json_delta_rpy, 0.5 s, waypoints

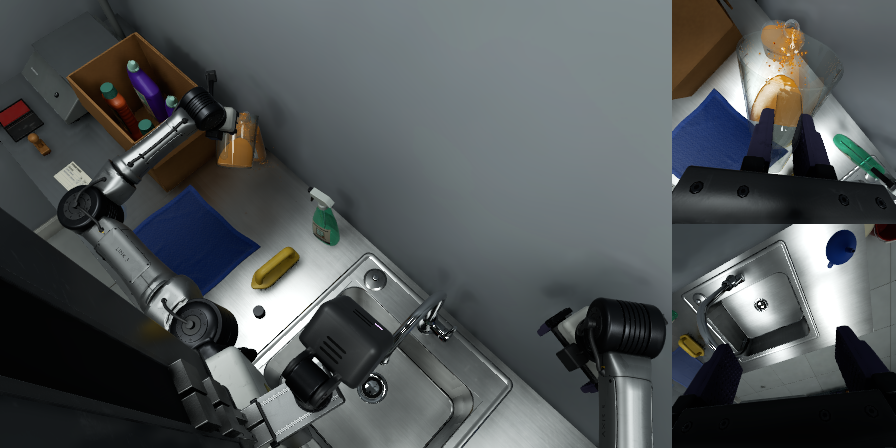R 550 -140 550, 0 0 -100, 0 -100 0, 94. L 286 735 338, 26 32 -91, 78 -62 1, 22. Base. Camera 156 -99 1386, 20 39 -90, 86 -50 -2

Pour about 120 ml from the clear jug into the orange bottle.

{"right": {"position": {"x": 0.1, "y": 0.1, "z": 0.4}}, "left": {"position": {"x": -19.3, "y": -24.5, "z": -20.3}, "rotation": {"roll": 10.7, "pitch": -8.0, "yaw": -0.9}, "grip": 0.00}, "base": {"forward": 0.0, "left": 0.2, "turn_left": 0.0}}
